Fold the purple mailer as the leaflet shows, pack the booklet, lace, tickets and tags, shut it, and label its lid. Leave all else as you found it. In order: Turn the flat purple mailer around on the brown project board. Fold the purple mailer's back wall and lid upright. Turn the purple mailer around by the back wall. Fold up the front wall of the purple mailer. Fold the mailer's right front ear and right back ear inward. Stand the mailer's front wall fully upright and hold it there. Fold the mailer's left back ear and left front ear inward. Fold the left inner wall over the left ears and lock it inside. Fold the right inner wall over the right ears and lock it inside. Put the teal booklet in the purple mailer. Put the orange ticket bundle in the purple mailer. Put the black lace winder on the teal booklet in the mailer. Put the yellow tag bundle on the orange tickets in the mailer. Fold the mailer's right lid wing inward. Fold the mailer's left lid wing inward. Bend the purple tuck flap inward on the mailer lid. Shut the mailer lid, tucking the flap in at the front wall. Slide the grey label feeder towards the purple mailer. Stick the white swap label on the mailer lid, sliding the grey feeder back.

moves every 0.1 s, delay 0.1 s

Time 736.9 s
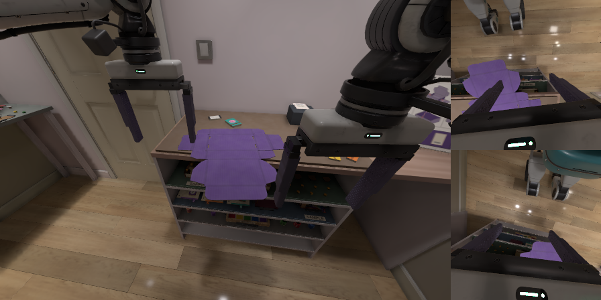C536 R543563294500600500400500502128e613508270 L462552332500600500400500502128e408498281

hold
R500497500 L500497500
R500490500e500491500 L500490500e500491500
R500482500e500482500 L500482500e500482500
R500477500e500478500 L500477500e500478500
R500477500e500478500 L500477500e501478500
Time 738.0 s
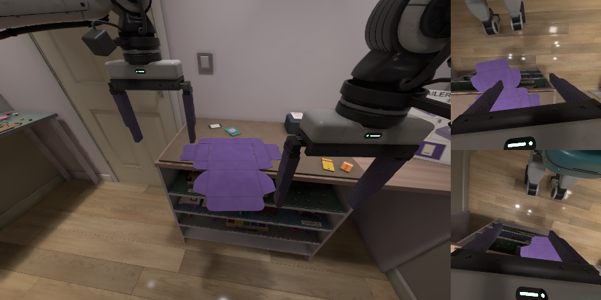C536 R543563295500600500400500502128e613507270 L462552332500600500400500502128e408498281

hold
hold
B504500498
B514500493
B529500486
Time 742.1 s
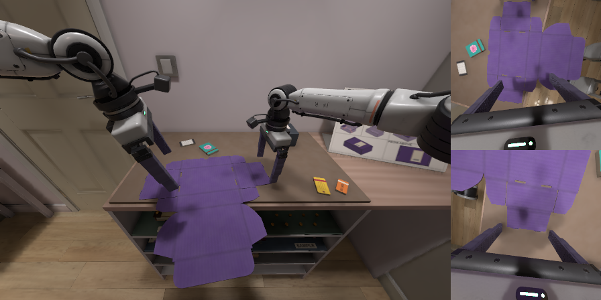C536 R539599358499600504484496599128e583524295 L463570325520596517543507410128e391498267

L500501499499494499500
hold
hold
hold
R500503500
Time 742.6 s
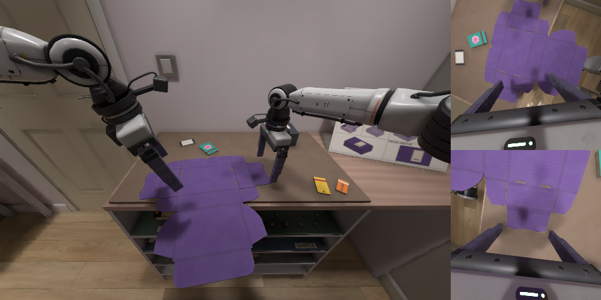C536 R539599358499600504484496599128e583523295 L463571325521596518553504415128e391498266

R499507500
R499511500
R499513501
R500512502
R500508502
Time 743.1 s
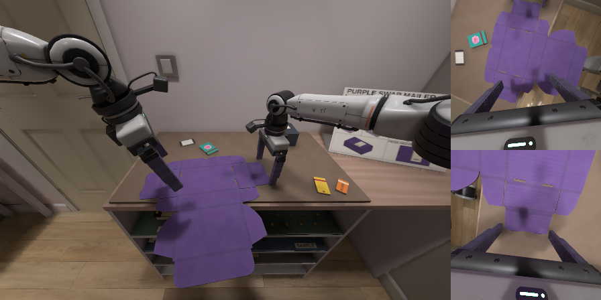C536 R538604359499600504484496599128e583526296 L463571325521596518553504415128e391498266

R499504503
R499502503499500500500
R499502503498500500500
R499502502498500500500
R500502501499500500500
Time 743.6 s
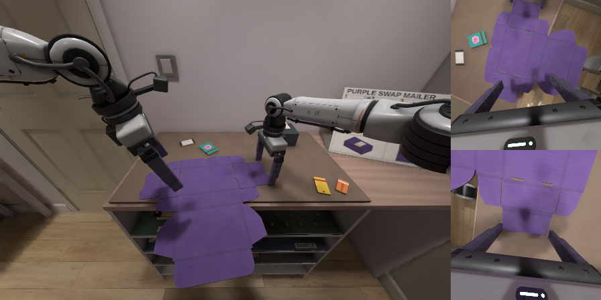C536 R538606360500600501484499599128e580528297 L463571325521596518553504415128e391498266

R500501500499500500500
hold
hold
R500501500500500500491
hold
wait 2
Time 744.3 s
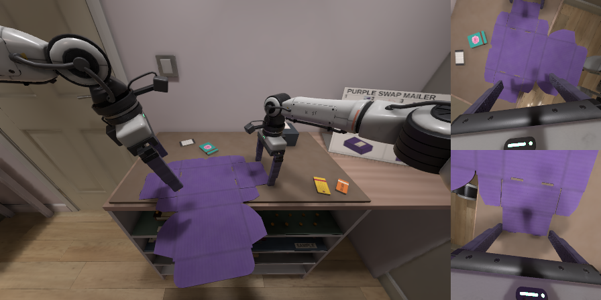C536 R538606360500600500484500599128e579529298 L463571325521596518553504415128e391498266

hold
R500501500500500500494
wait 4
R505500495500501499500
R511498489500503499500
R519496480499506499500
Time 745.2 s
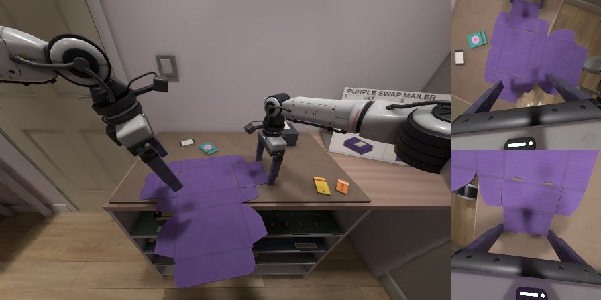C536 R539606359500600500485500599122e580528297 L463571325521596518553504415128e391498266

R525493473499509499500
R528493467499511499500
R529493464498513499500
R529494462497515499500e534488477
R528495461498516499500e532489475
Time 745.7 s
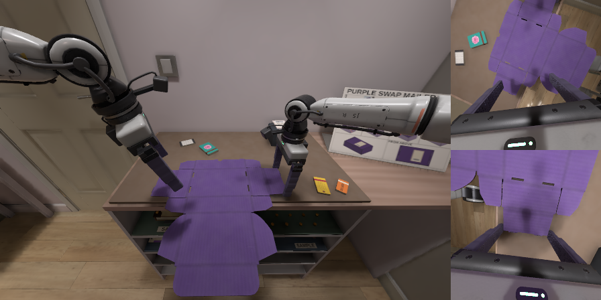C536 R552603344502600500502500600122e598522288 L463571325521596518553504415128e391498266

R525497461498517499500e531494474
R523499461498518500500e529496473
R521499461498518500500
R518499461499518500500
R515500463499518500500
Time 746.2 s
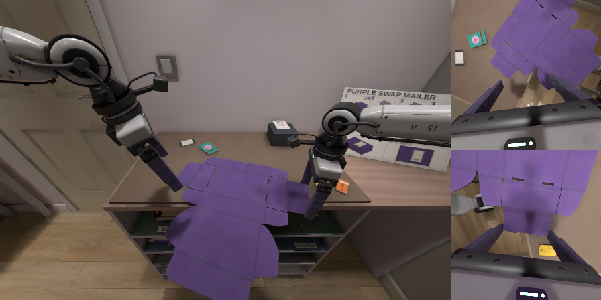C536 R565602323502600497534502594122e616518273 L463571325521596518553504415128e391498266

R511500465499518500500
R505500467499518500500
R497500469499518500500
R488500471499518500500
R482500474499518500500
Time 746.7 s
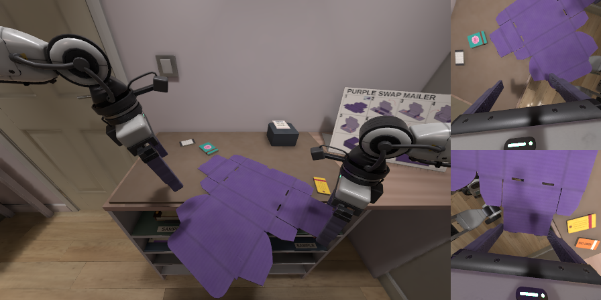C536 R570602305502600497565501576122e626520260 L463571325521596518553504415128e391498266

R476500477499518501500e494491505
R471500479499518501500
R468500482499518501500
R466500485499518501500
R463500487499519501500
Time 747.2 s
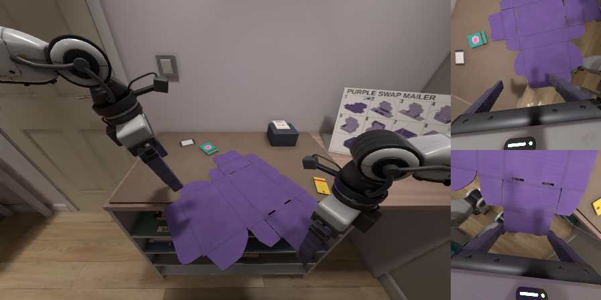C536 R556602292501600496587501550122e622516264 L463571325521596518553504415128e391498266

R462501489500519501500
R460503492501518501500e469486525
R459504495501518501500e462486526
R459505498501518500500e459489526 L500500500
R460507500501517500500e458493524
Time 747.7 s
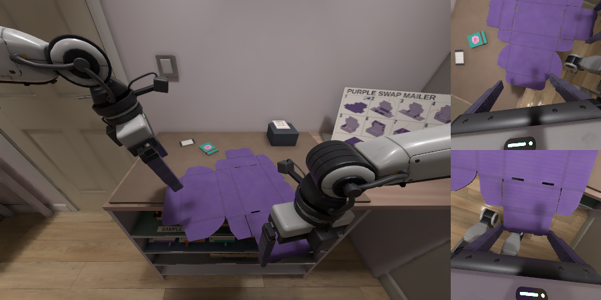C536 R535603287500600497599501517122e605509278 L463571325521596518553504415128e391498266

R468506501502513500500
R477504502502509500500
R488503502
R495502501500502501510
hold
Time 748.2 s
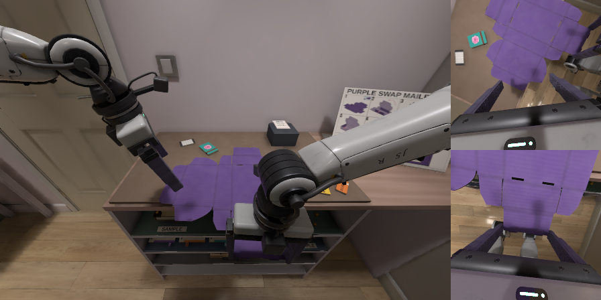C536 R520606287500600500600500495122e588506287 L463571325521596518553504415128e391498266

R500500500500500500500
hold
hold
hold
R501499500
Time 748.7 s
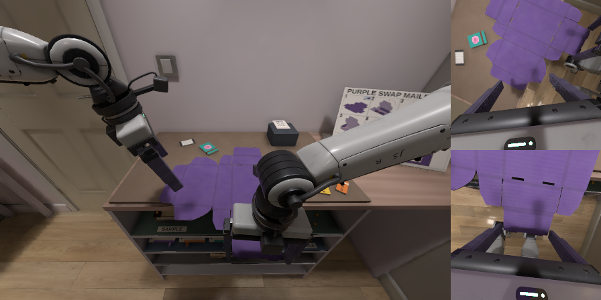C536 R520606287500600500600500494128e588506287 L463571325521596518553504415128e391498266

R501495500
R500491502500499500500
R500486507500495501500 L500501499500496499500
R502484513501489502500 L501503499498491497489
R503487522502482503500 L501505498496484494500e493508500
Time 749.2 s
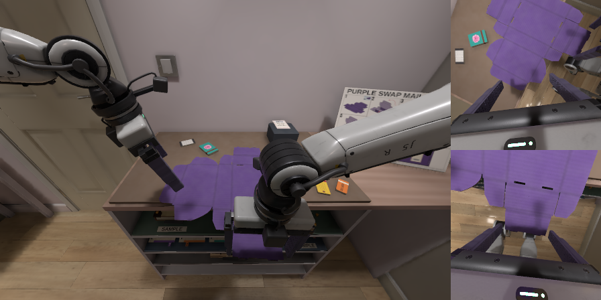C536 R520601289499600500600501500128e590505286 L463571324521596518557503418128e391498266

R503491530502476504500 L501508497495478492479e490511499
R503493535502472504500 L501510496495475491500e491509497
R504495536503470505500 L501509496494473491489e489512497
R505496536503470505500 L501509495494472491500e490511497
R504495537504470505500 L501509496494472491490e490510496
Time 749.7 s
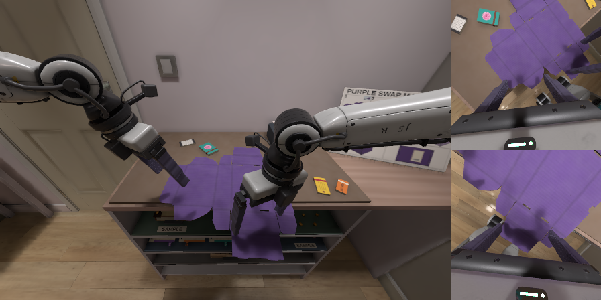C536 R522597306490599501588508547128e598511284 L464576323528594520586485450098e386503265

R504495537505470504500 L501509496493472490500e491509495
R504495537506470504500 L502509496493472490491e490513496
R504495537506470505500 L501509496494472491500e491512496
R504495536507471505500 L501510496494472491490
R504496536507471504500 L501512496494474491500e493510498
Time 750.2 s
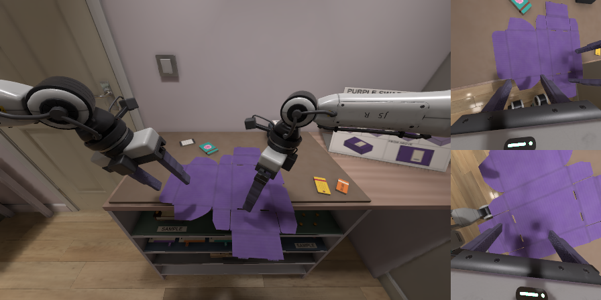C536 R524594326480598501548509587128e601519286 L465581320533591525594466502071e381509262

R504497535507472504500 L501514497495478492500e494512500
R503502529506476504500 L501519498496484495500e496510502
R502508522505482503500 L500523498498491497500e498513504
R501512513503489502500 L500522499e497515505
R500513506 L500519500500499500500e498512506
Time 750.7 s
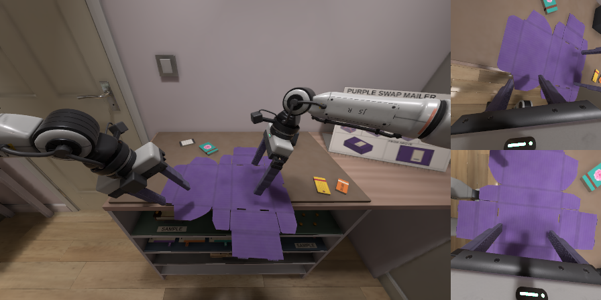C536 R526595342472596501507501600128e599526289 L465591319534589529584457533069e378514263

R500510502501499500500 L500512500e500506504
R500506500 L500506500500500500500e500501501
hold
hold
hold
R501503502 L500503500
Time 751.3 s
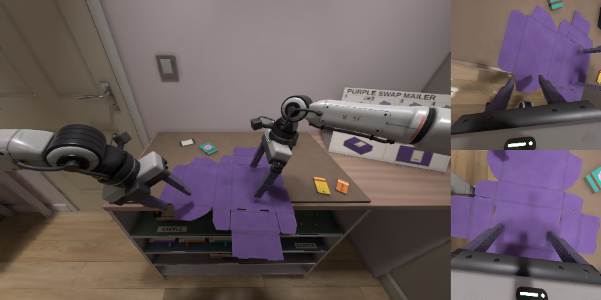C536 R526599343472596501504500600128e598529290 L465596319534589530584457533069e378518264

R501507504 L500507500
R500511505 L500512500
R499513506 L500515500e499509504
R500513505 L501514500e498513504
R500512502 L502511500
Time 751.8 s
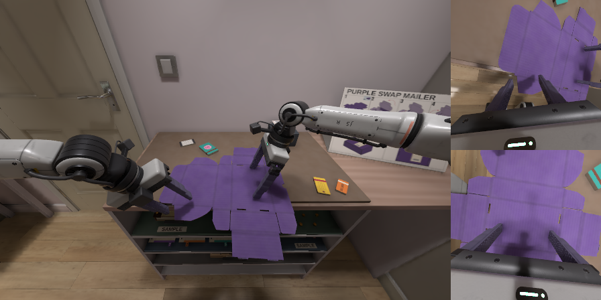C536 R526604345472596501504500600128e597531291 L465601319534589529584457533069e378520266

R500508501 L504508500
R500510500 L506505500
L508503500
L509500500
L508498501501499502500
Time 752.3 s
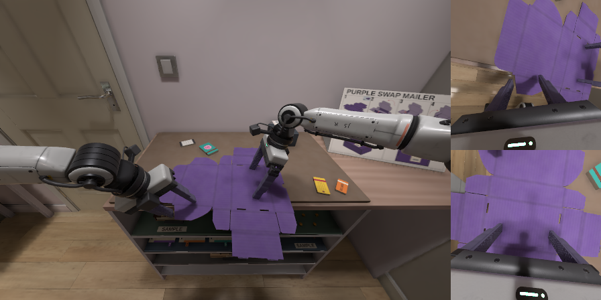C536 R526605346472596501504500600128e597532292 L468604319534589530584457533069e380522269

L505497502503499504500
L505493501505499507500
L506489501507499508500
L507484501507500507500
R500510500500500500500 L509480501507501503500
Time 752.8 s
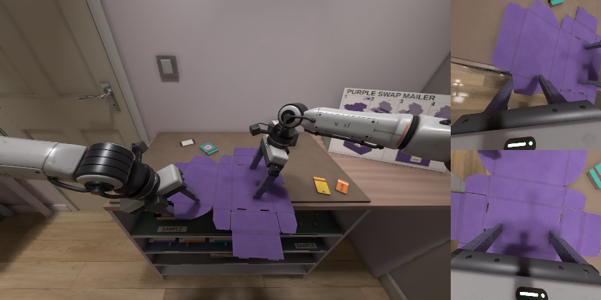C536 R526605346472596501504500600127e597532292 L470601319522590538588465531071e386517275

L513478501506504498500
L517477500505508495492
L523477501507512495500e497495494
L528481503509514496471e503494499
L531490505511513499500e513494510
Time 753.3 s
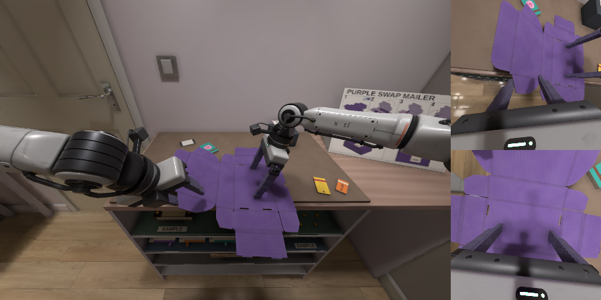C536 R526605346473596501504500600127e597532292 L476589318527585545591463517057e387512274

L532500505513511502480
L527512507512507503500
L521519508510504503495
L512520508506502501500
L504517507504500500477
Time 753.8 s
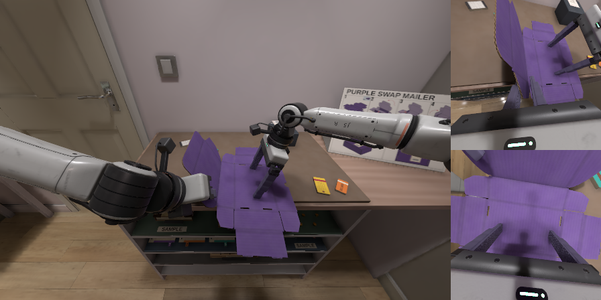C536 R526605346473596501504500600127e597532292 L489593321530576557594466497023e399512284

L498511505e502506504
L496506503
L495503503
L495502503
hold
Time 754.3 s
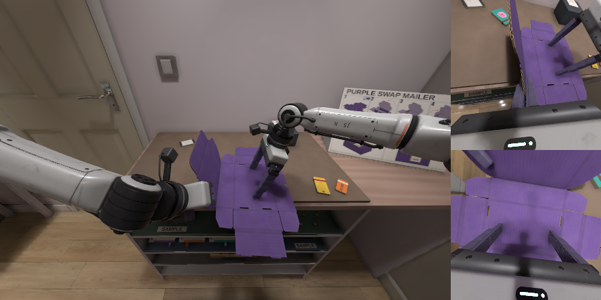C536 R526605346472596501504500600127e596532292 L490596322531574559593464495003e400516286

hold
L498498502
L501494502
L505487501
L510482501
